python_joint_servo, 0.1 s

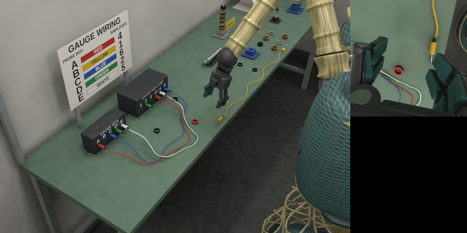R joints 161 33 4 135 -69 -33 1, 552 -317 104, 17 -1 -99, -76 64 -14, 75. Torso joints 589. Base. Camera 454 1111 1226, 15 -74 -65, -98 -19 0
arm.servo_j([2.808, 0.575, 0.062, 2.352, -1.204, -0.582, 0.011])
arm.gripper.move(0.075)
torso.move(0.589)
base.move(0.000, 0.000, 0.000)

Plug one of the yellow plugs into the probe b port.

arm.servo_j([2.813, 0.599, 0.073, 2.409, -1.245, -0.618, -0.118])
